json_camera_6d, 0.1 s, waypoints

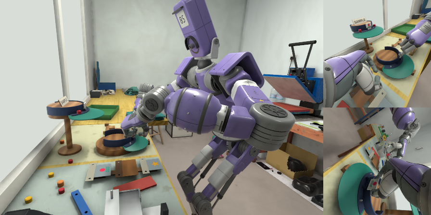R -139 90 814, -49 87 -2, 27 13 -95, 21, tips 15 22 124, 15 71 125, 6 45 64, -10 42 58. L -94 112 642, 8 79 61, 96 9 -25, 3, tips 18 -34 106, 19 -60 107, 7 -44 74, -10 -40 66. Base. Camera 379, 4 -97 -24
{"right": {"position": [-0.139, 0.090, 0.814], "rotation": [0.826, 0.477, 0.298, 0.271, 0.128, -0.954], "gripper": 0.021, "thumb": [0.015, 0.022, 0.124], "index": [0.015, 0.071, 0.125], "middle": [0.006, 0.045, 0.064], "ring": [-0.010, 0.042, 0.058]}, "left": {"position": [-0.094, 0.112, 0.642], "rotation": [0.251, -0.607, 0.754, 0.964, 0.091, -0.248], "gripper": 0.003, "thumb": [0.018, -0.034, 0.106], "index": [0.019, -0.060, 0.107], "middle": [0.007, -0.044, 0.074], "ring": [-0.010, -0.040, 0.066]}, "base": [0.000, 0.000, 0.000]}

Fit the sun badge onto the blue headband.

{"right": {"position": [-0.140, 0.102, 0.801], "rotation": [0.828, 0.479, 0.293, 0.270, 0.118, -0.956], "gripper": 0.006, "thumb": [0.016, 0.029, 0.123], "index": [0.016, 0.063, 0.125], "middle": [0.007, 0.045, 0.064], "ring": [-0.010, 0.042, 0.058]}, "left": {"position": [-0.094, 0.112, 0.642], "rotation": [0.256, -0.602, 0.756, 0.964, 0.099, -0.247], "gripper": 0.002, "thumb": [0.018, -0.035, 0.106], "index": [0.019, -0.059, 0.107], "middle": [0.007, -0.044, 0.073], "ring": [-0.010, -0.040, 0.064]}, "base": [0.000, 0.000, 0.000]}
